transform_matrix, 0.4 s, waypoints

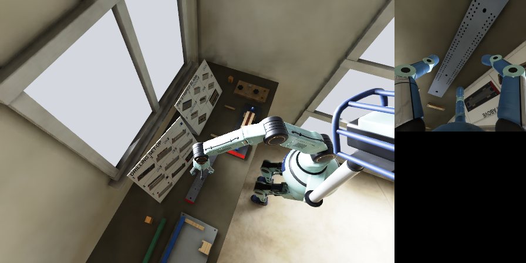R 512 305 66, -2 -1 -100, 100 -4 -2, 91, tips 0 -54 147, 46 27 146, -46 27 147. Base. Camera 343 646 1238, 23 -42 -88, -90 -43 -3
matrix: 0.040 0.999 -0.016 0.512 0.999 -0.040 -0.008 0.305 -0.008 -0.016 -1.000 0.066; gripper: 0.091; thumb: 0.000 -0.054 0.147; index: 0.046 0.027 0.146; middle: -0.046 0.027 0.147
base: 0.000 0.000 0.000

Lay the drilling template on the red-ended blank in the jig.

matrix: 0.043 0.999 -0.011 0.512 0.999 -0.043 -0.003 0.305 -0.004 -0.011 -1.000 0.058; thumb: 0.000 -0.054 0.146; index: 0.047 0.027 0.146; middle: -0.046 0.027 0.146
